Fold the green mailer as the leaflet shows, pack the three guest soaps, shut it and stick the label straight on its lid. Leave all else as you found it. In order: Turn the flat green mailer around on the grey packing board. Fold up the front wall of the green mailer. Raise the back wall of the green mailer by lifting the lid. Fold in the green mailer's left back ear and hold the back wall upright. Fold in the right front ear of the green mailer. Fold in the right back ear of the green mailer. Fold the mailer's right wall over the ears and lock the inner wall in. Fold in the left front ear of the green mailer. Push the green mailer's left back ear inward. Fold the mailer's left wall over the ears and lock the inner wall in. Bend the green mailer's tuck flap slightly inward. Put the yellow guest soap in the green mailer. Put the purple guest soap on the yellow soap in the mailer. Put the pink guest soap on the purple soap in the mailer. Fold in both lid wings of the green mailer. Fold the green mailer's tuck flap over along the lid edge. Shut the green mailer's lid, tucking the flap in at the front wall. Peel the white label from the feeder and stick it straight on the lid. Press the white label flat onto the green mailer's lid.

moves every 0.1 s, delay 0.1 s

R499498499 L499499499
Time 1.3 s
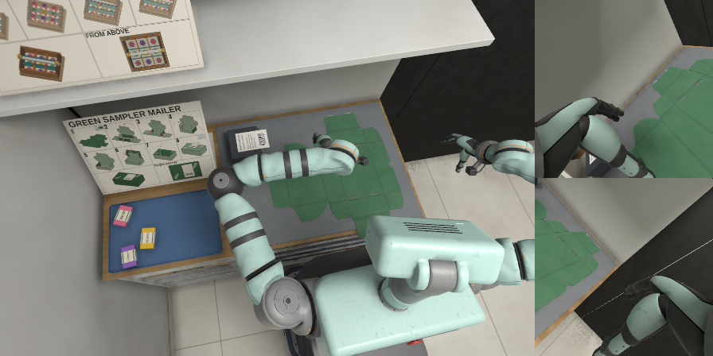C567 R643711359500600500480500598081t513490603i518589604m503590605e683640277 L540706359500600500520500402081t513510603i518411604m503410605e472670321

B495501499
B482504497
B469508494
B462510493
B463509494
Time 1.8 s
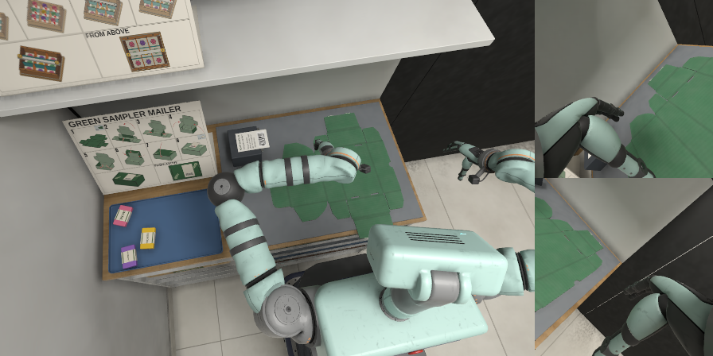C567 R644711350500600499482501598081t513490603i518589604m503590605e683639268 L542706351500600499519499402081t513510603i518411604m503410605e472670314

L499498498 B474506496
hold
R500505511
hold
hold
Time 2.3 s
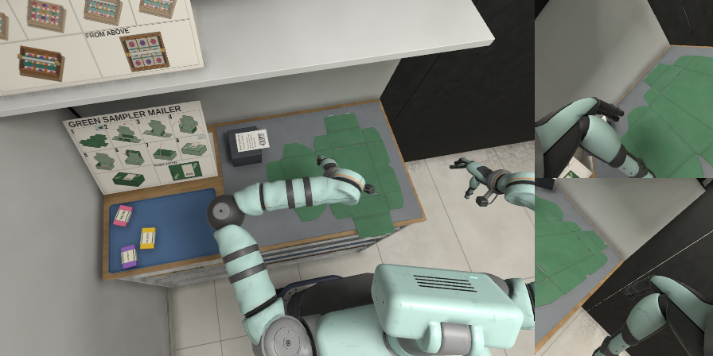C567 R645711339500600499483501598081t513490603i518589604m503590605e684640257 L542706341500600499518499402081t513510603i518411604m503410605e473671304

hold
hold
hold
hold
hold
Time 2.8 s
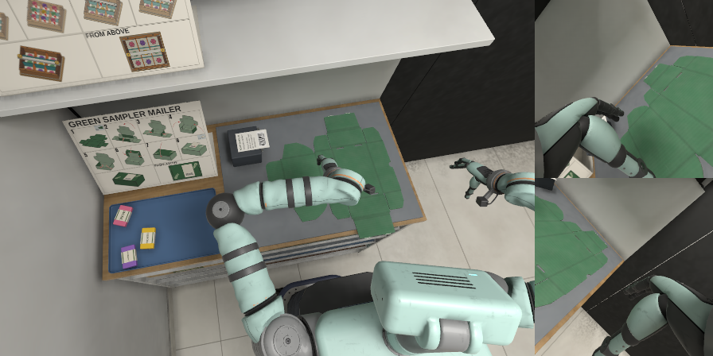C567 R645710338500600500483500598081t513490603i518589604m503590605e683640256 L542705340500600500518500402081t513510603i518411604m503410605e473670304

hold
L499498498
L500499499499501500500
L502504506496502501500e505504503
L504510515492504501500e509506505
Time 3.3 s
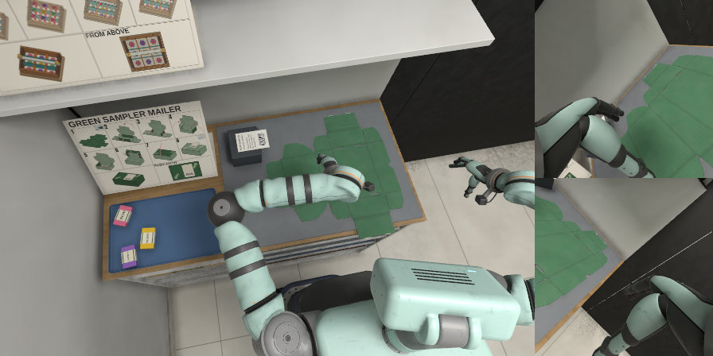C567 R645711339500600500483500598081t513490603i518589604m503590605e683640256 L542706342500600498517498401081t513510603i518411604m503410605e473671304

L505515523489507500500e512509506
L506520529487510500500e516512507
L505523533488511499500e518513507
L503526536489513497500e520515507
L500529538492514496500e521516507
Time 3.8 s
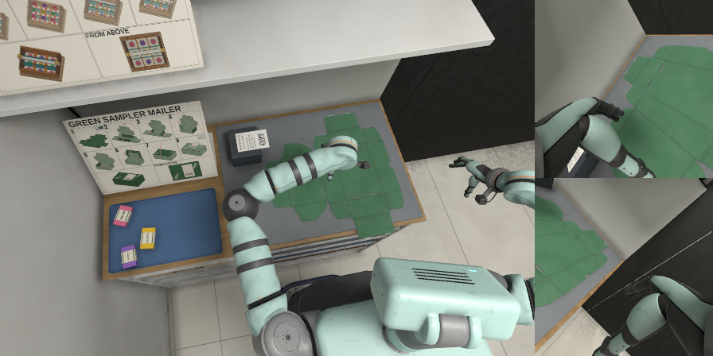C567 R645711339500600500483500598081t513490603i518589604m503590605e683640256 L546717357496597476500476403081t513510603i518411604m503410605e481675307

L495531540495514496500e522516506
L490531539498513496500e522515505
L487529535501512497500e521514503
L484526530504511499500e519513502
L483522524505509500500e516511501
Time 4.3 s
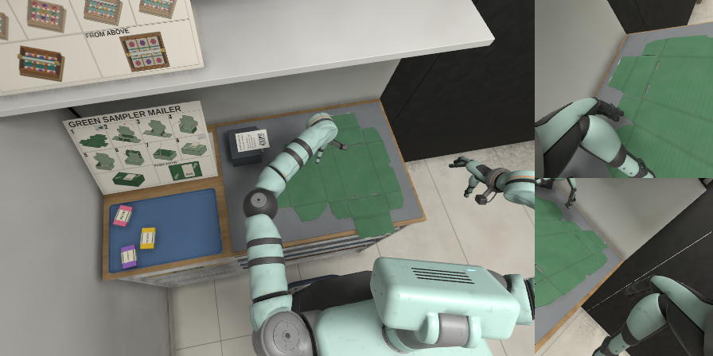C567 R645711339500600500483500598081t513490603i518589604m503590605e683640256 L543734378495595469475469408081t513510603i518411604m503410605e493683310

L485517518505506501500e514509501
L488511511504504501500e509507500
L493505505
hold
L499499498501501500500
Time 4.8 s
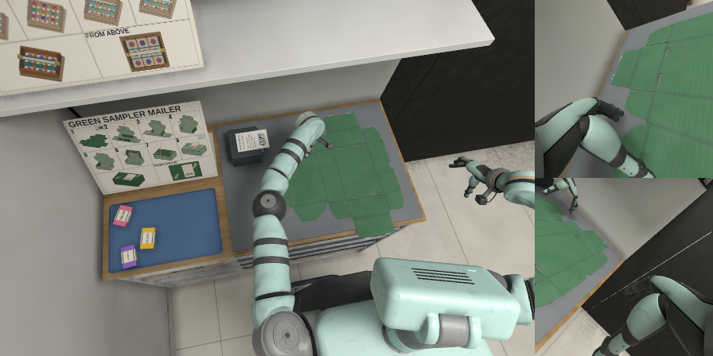C567 R645711339500600500483500598081t513490603i518589604m503590605e683640256 L537741386491596475467473409081t513510603i518411604m503410605e499687310

hold
hold
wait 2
L499497497
L499496496
hold
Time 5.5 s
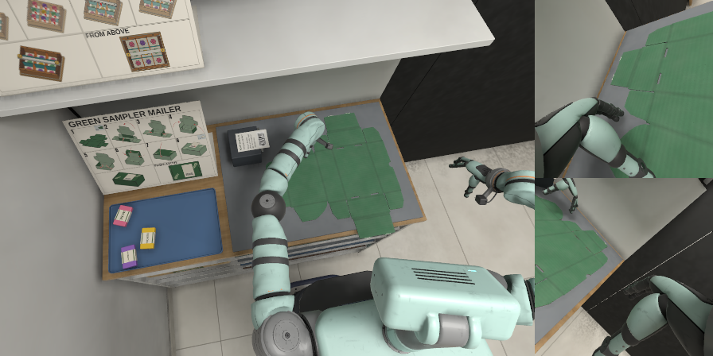C567 R645711339500600500483500598081t513490603i518589604m503590605e683640256 L537741386491597476467474409081t513510603i518411604m503410605e498687310

hold
hold
hold
R497501499499499500500
R492506499498497500500
R486513500496495500500
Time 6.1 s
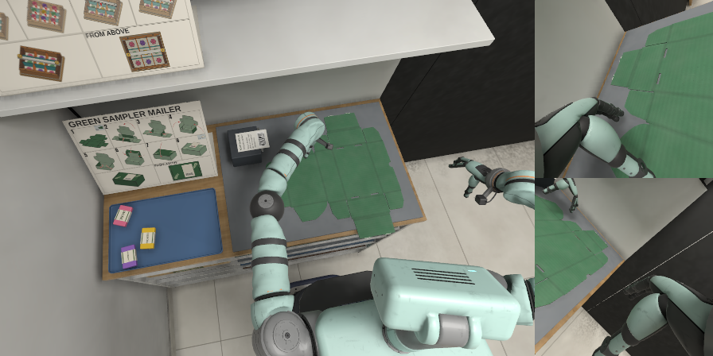C567 R644711339500600499482501598081t513490603i518589604m503590605e683640257 L537741385491597476467474409081t513510603i518411604m503410605e497687310

R481518501494492499500
R474523501493490499500
R467526500493487499500
R461527498492485499500
R455528496492483498500e497551549
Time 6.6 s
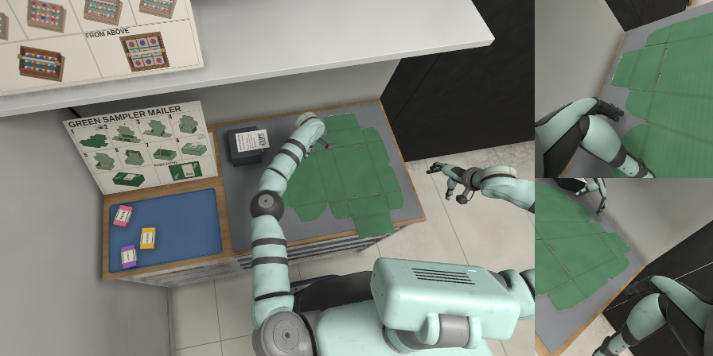C567 R632723340502599488466512593081t513490603i518589604m503590605e688654272 L537741385491597476467474409081t513510603i518411604m503410605e497687310

R449527494494481498500e488551551
R444524492495479498500e478554551
R442521488496479498500e471556547
R441517485497479498500e464554542
R441512483499479498500e457550537
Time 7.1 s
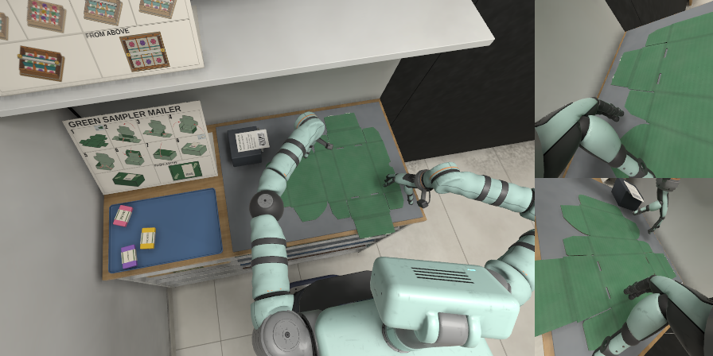C567 R604738337513597478435525572081t513490603i518589604m503590605e681683299 L537741385491597476467474409081t513510603i518411604m503410605e497687310

R443507481501480499500e454547530
R448504480501481499500e454540524
R454501481502483500500e456533517
R460498482503486500500e460527512 L499498498
R468497485502489500500e466521508
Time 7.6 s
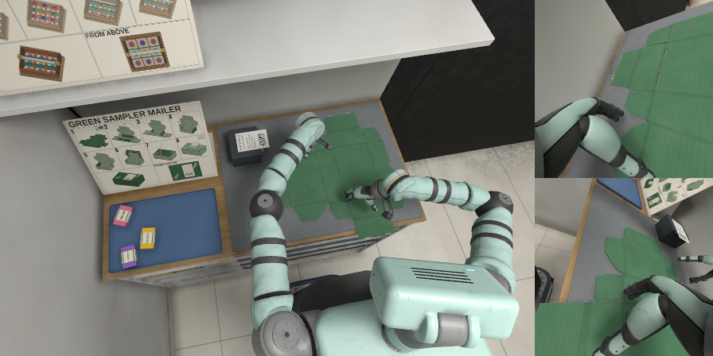C567 R575743329523596485414527544081t513490603i518589604m503590605e657706315 L537741385491597476467474409081t513510603i518411604m503410605e497687310

R477497488502492501500e475515504
R486497492501495501500e485509501
R494497496e493504500
R499498498
hold
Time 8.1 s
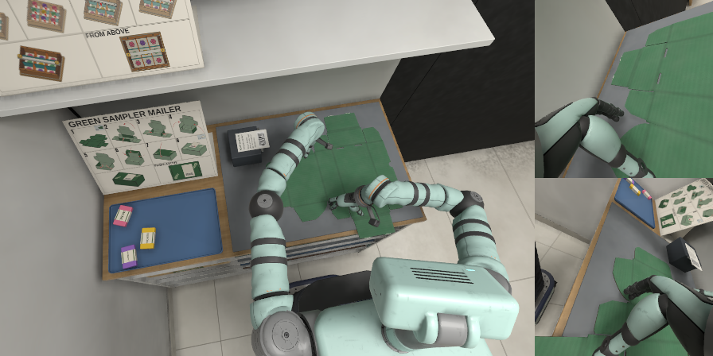C567 R564742325524597491409526533081t513490603i518589604m503590605e645713318 L537741385491597476467474409081t513510603i518411604m503410605e497687310

hold
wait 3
R500497498
hold
R499498498
hold
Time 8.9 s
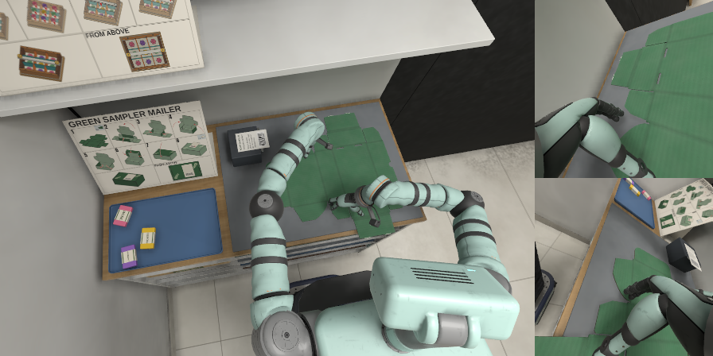C567 R564741324524597490409526533081t513490603i518589604m503590605e645712318 L537741385491597476467474409081t513510603i518411604m503410605e497687310

hold
hold
Li499500500m500508500
Li497500500m500529494
Li496500500m501546476
Li496500500m502542464
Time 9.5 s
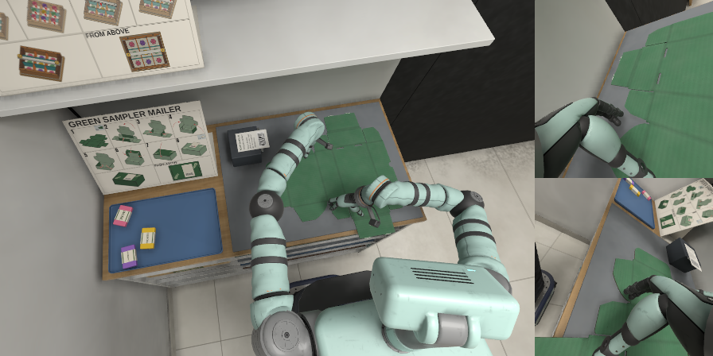C567 R564741324524597490409526533081t513490603i518589604m503590605e645712318 L537741385491597476467474409077t513510603i516411604m503430603e497687310

Lm503523468
hold
Lm500502493
Lm500501495
Lm500500496
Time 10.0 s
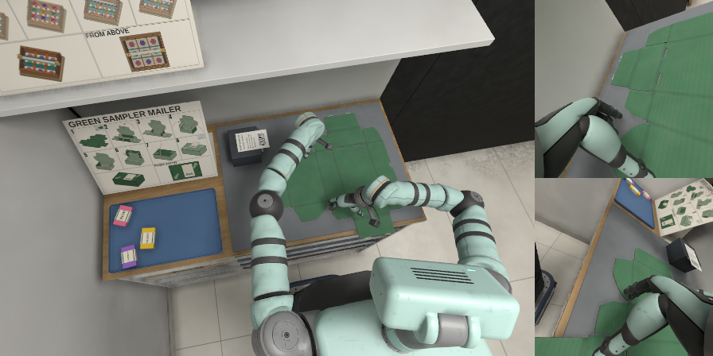C567 R564741324524597490409526533081t513490603i518589604m503590605e645712318 L537741385491597476467474409060t513511603i513412604m505464566e497687310

Ri499500500m500492500
Ri497500500m500471494
Ri496500500m501454476
Ri496500500m502458464
Rm503477468
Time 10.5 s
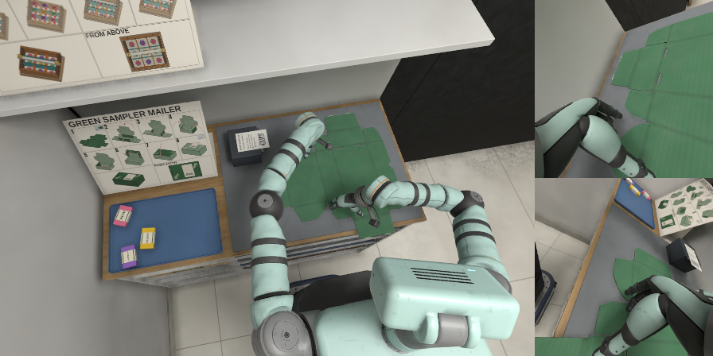C567 R564741324524597490409526533068t513490603i515589604m502550591e645712318 L537741385491597476467474409060t513511603i513412604m505463562e497687310

hold
Rm500498493
Rm500499495
R499500498m500500496 L499500497
R498505495501500499500 L498506496500499500500
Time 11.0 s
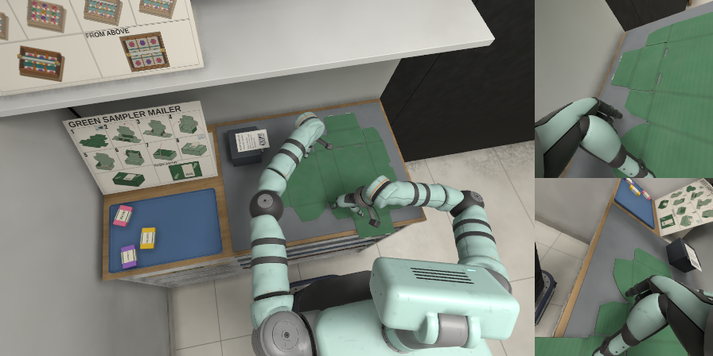C567 R564741324524597490409526533060t513489603i513588604m505536564e645712318 L537741385491597476467474409060t513511603i513412604m505463562e497687310

R497510493 L498511495
R498511495 L499512495
R499509498 L499509497
R500505499 L500504498
L500500498
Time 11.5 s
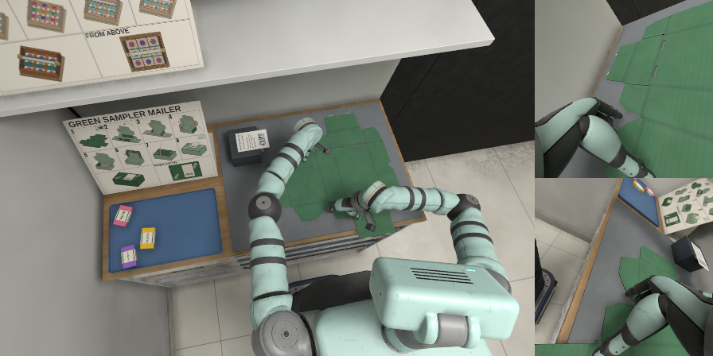C567 R563747323525596491409526533060t513489603i513588604m505537563e644716317 L536747384491597475467474409060t513511603i513412604m505463562e496690310

hold
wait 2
R499501499 L499501498
R499503499 L500503498
R500504499 L500504498
R500504499 L499504498
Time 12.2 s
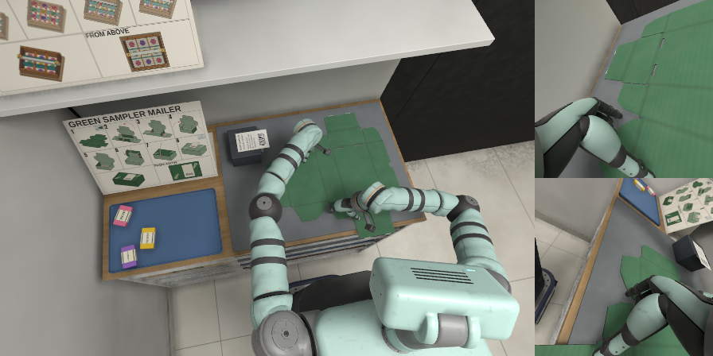C567 R563748323525596491409526533060t513489603i513588604m505537563e645717316 L536749384491597475467474409060t513511603i513412604m505463562e497691309

R500504499 L499504498
R500504499 L499503498
R499504499 L500503498
R499504499 L500504498
R500504499 L500504498
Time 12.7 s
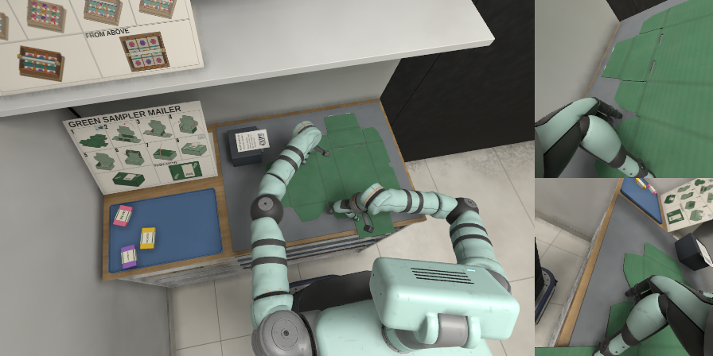C567 R563752323525596491409526533060t513489603i513588604m505537563e645719315 L536752384491597475467474409060t513511603i513412604m505463562e497692309

R500504499 L500503498
R500505499 L499505498
R500498500i501502499 L499498499i501498499
R500498500 L499498499
Li501498499
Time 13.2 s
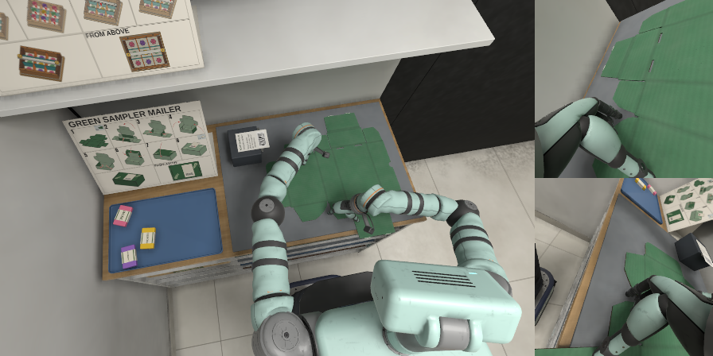C567 R563752323524597491409526533060t513489603i513587604m505537563e645720314 L536752384492597476467475409060t513511603i513413604m505463562e498693309

hold
Ri500504499 Li500495498
hold
R500499501i500504499 L501499496i500495498
R501500506i500503499 L504499492500501500500
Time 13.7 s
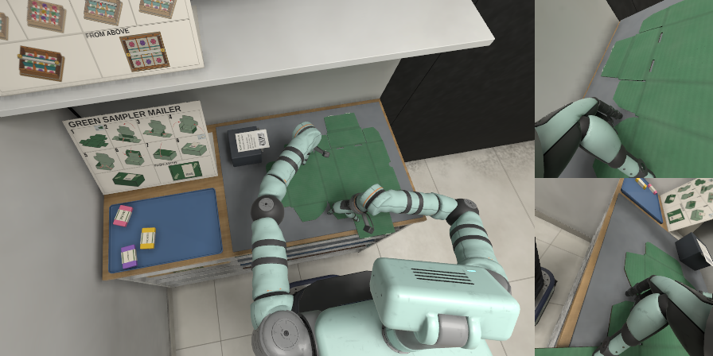C567 R563752323525597491409526533061t513489603i513588604m505537563e645719314 L536752384491597476467474409060t513511603i513413604m505463562e498693309

R502500510 L505499488500502501500
R502500511i499502499 L505499487
R503500509501499500500 L503499487500503500500i501497499
R507499504501494500500i498500500 L496499485499509499500
R512499498500489500500 L490499483499514500500
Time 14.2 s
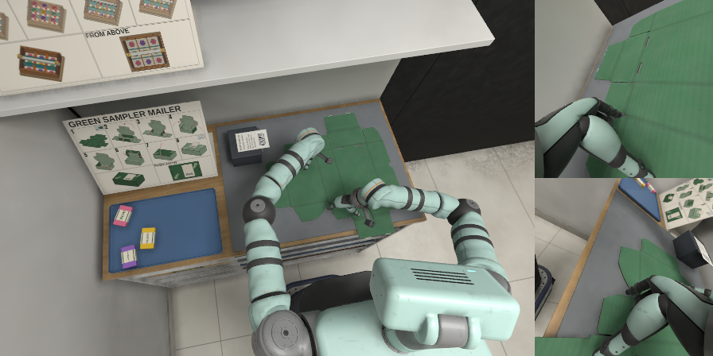C567 R565752327524597492408525531062t513489603i514591603m505537563e646719314 L538753378490597477463474411062t513511603i512408603m505463562e492693308

R516499493500488499500 L486498480500515500500i501501501
R519499490500489499500i499498501 L483498476500515500500i501503501
R523499489500491500500 L482498472499514500500i501505502
R526499489500492500500i500497501e523499487 L482499468499514500500
R529499491500492499500e524497485 L483499464499513500500i500504502
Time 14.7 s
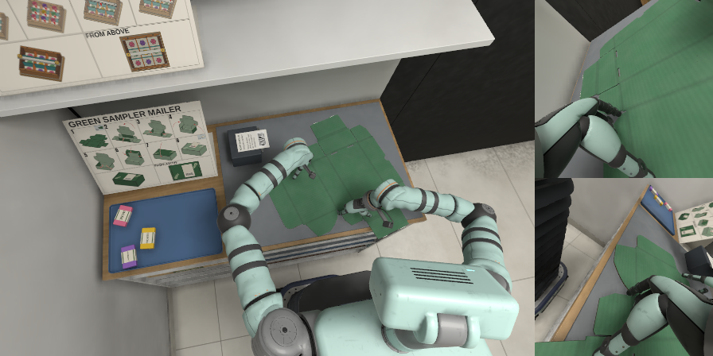C567 R575753323525597498404525512062t513489603i512591603m505537563e655718310 L529752366483597481440475424062t513511603i514409603m505463562e476695304

R530499493500493499500i501498501e525494485 L486499460499512500500
R531499495499494499500i501497501e526492484 L489499456499511500500i500504502
R531500497499495499500 L492500453499511500500
R530499499500495499500 L496499452498510500500
R529499501500496499500 L501499451498509500500
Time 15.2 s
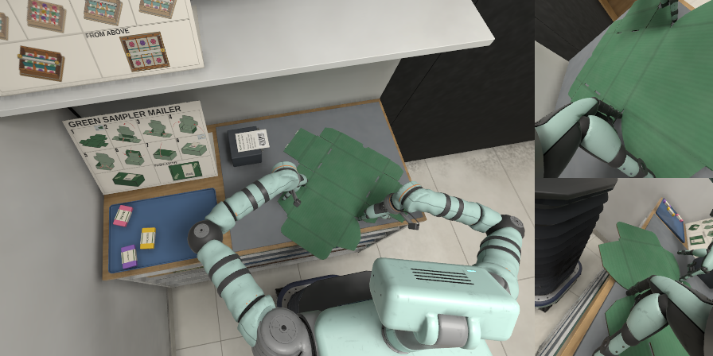C567 R592752320525597500403525500061t513489603i513590603m505537562e670714300 L522752344480597486424475440060t513511603i513413604m505463562e457695293

R526500501500498499500 L505500451499509500500
R523500501500499499500 L508500452499508500500i500499500
R520500501 L510500455498507500500i500498499
R516500500i500496501 L512500459498507500500i501498499
R513499500500501499500 L512500464499506501500
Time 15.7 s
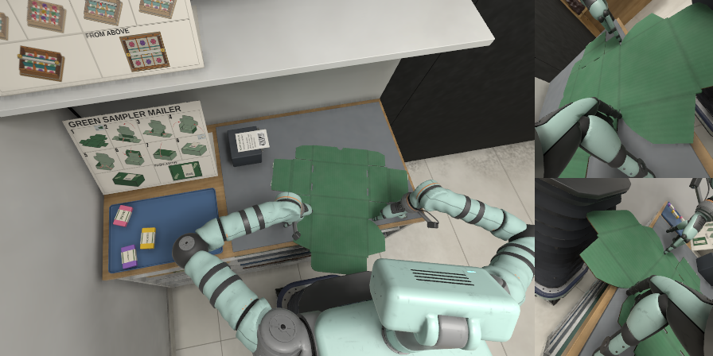C567 R604752321525597501403525497062t513489603i513590603m505537562e680708291 L525752318478597488416475452060t513511603i512412604m505463562e448695285

R510499499500502499500 L511500470499505501500i502499500
R507500498500503499500i501497501 L510500477499505500500
R506499497500503499500 L506499483499504500500
R507498497i501495501 L500498489
R507495498i501494502e504497495 L496494494
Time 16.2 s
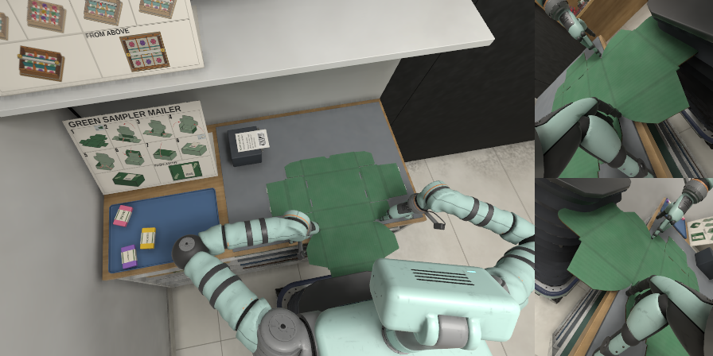C567 R609752320526597500403526500061t513489603i513588604m505537563e684705287 L529752305476597490412474460061t513511603i513410603m505463562e448696284

R506487499i500497501e504493498 L495486496
R501481503500503500500i499503500 L498480503500501499500
R492481513500510500500i499505499 L507481517501504496500i499500500
R483485524500517500500 L516486531502506494500
R474493533500522500500 L523493540502508493500
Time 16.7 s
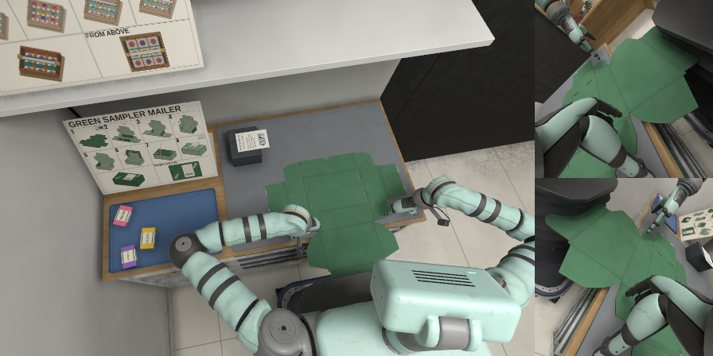C567 R609745324526597497404526511061t513489603i513588604m505537562e684701289 L530745309479597491410478463061t513511603i513410604m505463562e447691284

R468498538500525500500 L527498545503508492500
R466499539501527500500e466515532 L528499546504508491500
R466499539501527500500 L527500545504509491500
R467500538501527500500 L527500544504508491500
R467500538502527500500 L523504537504507492500
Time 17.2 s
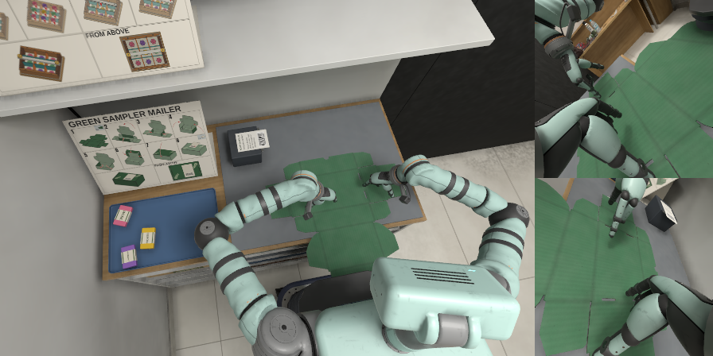C567 R592745346522596484420527554061t513489603i513589604m505537562e669706306 L546744334494600497403493478061t513511603i513411604m505463562e461697295

R467500539502527500500 L515514524503505495500
R467500539501527501500 L507519511
R466500538501527501500 L502511503501500499500
R466500537501527500500
R468501536502527500500e449499514
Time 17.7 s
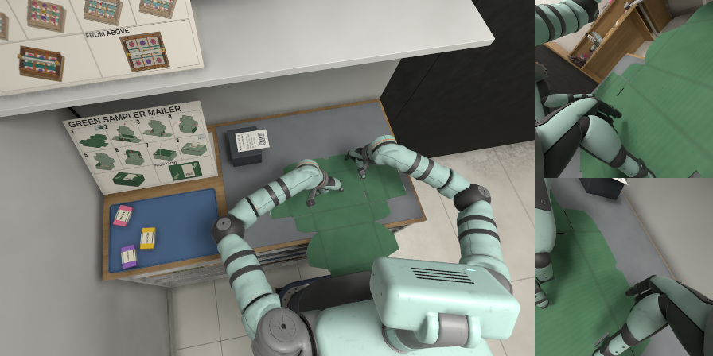C567 R575745368512596475458527586061t513489603i513589604m505537562e646706321 L552750344500600500401500484061t513511603i513411604m505463562e471704298

R473505531502522500500e454501509
R484514518501513500500
R493518507501506500500
R498510501
R500502499
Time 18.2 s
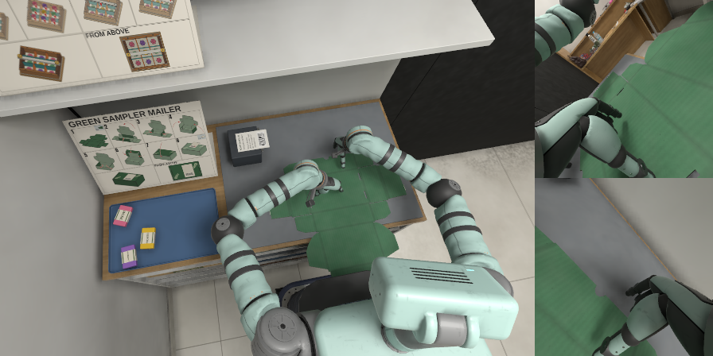C567 R565751380505596474484527595061t513489603i513589604m505537562e628707325 L552751344500600500401500483061t513511603i513411604m505463562e470704298

R500499499501500500500
hold
hold
hold
L501499500
hold
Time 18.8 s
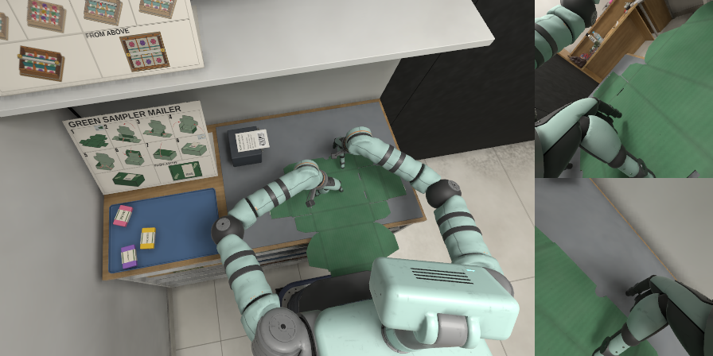C567 R565752380505597475484526595061t513489603i513589604m505537562e627707325 L552750344500600500401500483061t513511603i513411604m505463562e470704298

hold
hold
L500498500
R500498501 L499498502 B498500500
R500498505 L499498504 B494501500
R499498507 L499498506 B491501499
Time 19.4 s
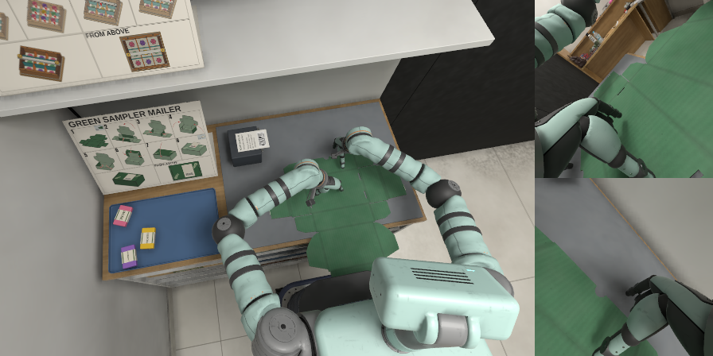C567 R565752381505597474484526595061t513489603i513589604m505537562e627707325 L552751344500600500401500483061t513511603i513411604m505463562e471704298

R498497508 L499498508 B489501499
R499497510 L499498510 B488502500
R499498512 L499498512 B487502500
R497499512 L498499513 B487501499
R498499512 L498499512 B487501499
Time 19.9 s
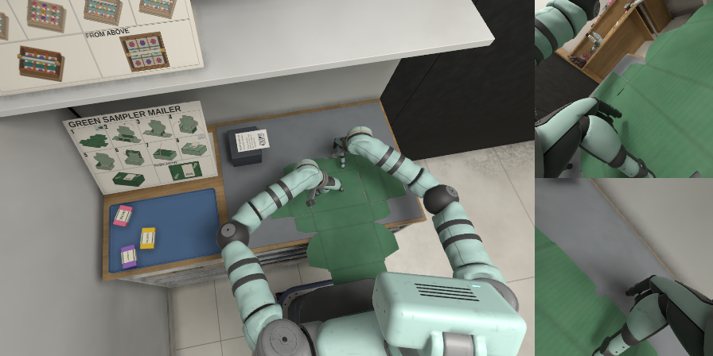C567 R565752380505596474484526595061t513489603i513589604m505537562e623705320 L552750344500600500401500484061t513511603i513411604m505463562e475704294

R499499510 L499498510 B488502499
R500498507 L499498508 B490501500
R499498505 L499499505 B493501500
L500499503
R500499501
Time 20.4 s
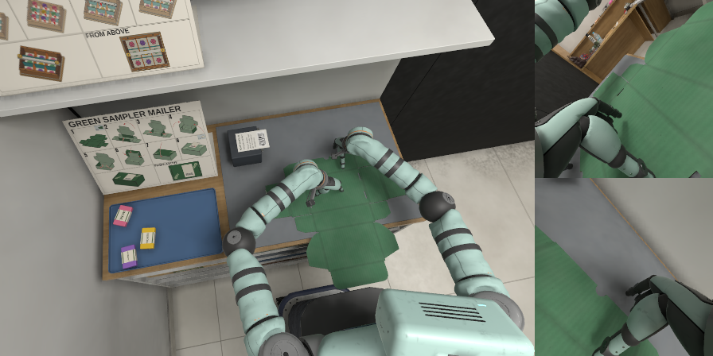C567 R565752380505597474484526595061t513489603i513589604m505537562e618703315 L552750343500600500401500484061t513511603i513411604m505463562e479704290

hold
hold
hold
hold
hold
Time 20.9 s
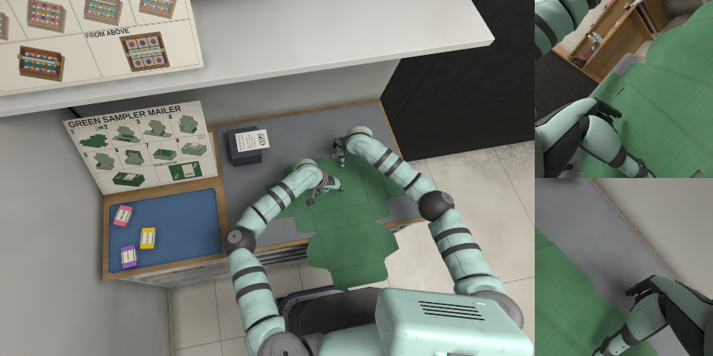C567 R565752381505597474484526595061t513489603i513589604m505537562e618703315 L552751344500600500401500484061t513511603i513411604m505463562e479703290

hold
R498500497t500502501i500498501 L495505496
R496501494t500507501i500493501 L492510493500499500500
R495501493t500510498i500489496 L494509494
R495502492t500512494i501488495 L497506497
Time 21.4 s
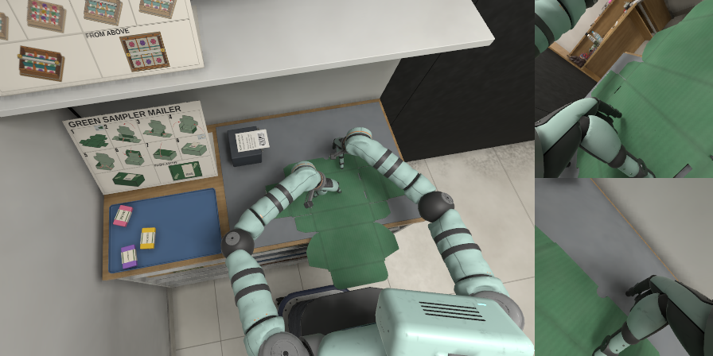C567 R564752380505597475484526595059t513491604i512588604m505537562e618703314 L551753343500600500401500483061t513511603i513411604m505463562e477705288

Ri501486489 L499505498
Ri500495494 L500505499
Rt497498492i500496494 L500507499
Ri500498496 L499508499
Rt499499489 L499508499t501498501i501501501
